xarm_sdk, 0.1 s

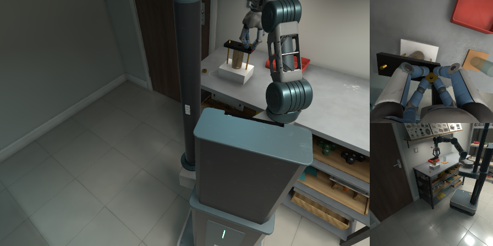R 587 82 1066, 0 -1 -100, -75 -66 1, 21, tips 0 -20 156, 20 0 157, 0 20 157, -20 0 157. Base. Camera -452 12 1564, 63 28 -73, 36 -93 -5
arm.set_servo_cartesian([586.5, 82.5, 1065.6, 179.6, -0.1, -48.9])
arm.set_gripper_position(113)
arm.move_thumb(0.0, -20.2, 156.4)
arm.move_index(19.6, 0.0, 157.4)
arm.move_middle(0.0, 20.1, 157.2)
arm.move_ring(-20.5, 0.0, 157.3)
base.move(0.0, 0.0, 0.0)

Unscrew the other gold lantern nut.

arm.set_servo_cartesian([587.9, 82.1, 1065.5, 180.1, -0.1, -17.9])
arm.set_gripper_position(32)
arm.move_thumb(0.0, -6.2, 149.4)
arm.move_index(-4.3, 0.0, 143.4)
arm.move_middle(0.0, -3.8, 143.2)
arm.move_ring(3.5, 0.0, 143.3)
